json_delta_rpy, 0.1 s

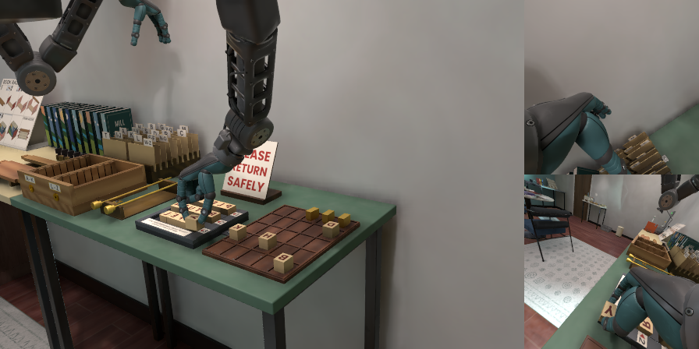R 164 -326 872, -27 -2 -96, -13 99 1, 14, tips 15 26 124, 15 66 125, 6 45 63, -10 42 56. L 458 117 1211, 0 0 -100, -100 0 0, 96, tips 15 12 123, 21 -106 124, 4 -106 125, -13 -107 122. Camera -414 -1000 1235, 73 61 -31, 63 -78 -6

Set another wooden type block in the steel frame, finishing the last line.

{"right": {"position": {"x": 3.3, "y": 14.0, "z": 0.2}, "rotation": {"roll": -0.1, "pitch": -0.3, "yaw": 7.4}, "grip": 0.00}}
